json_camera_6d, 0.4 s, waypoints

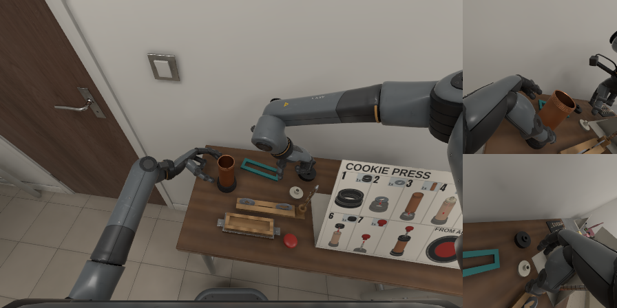R 201 59 684, 8 75 65, 94 -27 19, 70, tips 17 3 124, 27 90 125, 6 91 125, -13 40 66. L -60 44 710, 89 38 24, -18 79 -59, 82, tips 17 2 124, 28 -96 125, 6 -96 124, -13 -40 66. Base. Head 0 53. Camera 698, 0 -61 -79
{"right": {"position": [0.201, 0.059, 0.684], "rotation": [-0.319, -0.599, 0.734, 0.944, -0.269, 0.192], "gripper": 0.070, "thumb": [0.017, 0.003, 0.124], "index": [0.027, 0.090, 0.125], "middle": [0.006, 0.091, 0.125], "ring": [-0.013, 0.040, 0.066]}, "left": {"position": [-0.060, 0.044, 0.710], "rotation": [0.415, -0.480, -0.773, -0.177, 0.791, -0.586], "gripper": 0.082, "thumb": [0.017, 0.002, 0.124], "index": [0.028, -0.096, 0.125], "middle": [0.006, -0.096, 0.124], "ring": [-0.013, -0.040, 0.066]}, "base": [0.000, 0.000, 0.000], "head": [0.001, 0.919]}

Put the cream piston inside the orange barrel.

{"right": {"position": [0.220, 0.085, 0.708], "rotation": [-0.737, -0.342, 0.583, 0.645, -0.615, 0.454], "gripper": 0.071, "thumb": [0.016, 0.003, 0.124], "index": [0.027, 0.090, 0.125], "middle": [0.006, 0.090, 0.125], "ring": [-0.013, 0.040, 0.065]}, "left": {"position": [-0.061, 0.044, 0.710], "rotation": [0.415, -0.480, -0.773, -0.177, 0.791, -0.586], "gripper": 0.082, "thumb": [0.017, 0.003, 0.124], "index": [0.028, -0.096, 0.124], "middle": [0.006, -0.096, 0.124], "ring": [-0.013, -0.041, 0.066]}, "base": [0.000, 0.000, 0.000], "head": [0.000, 0.918]}
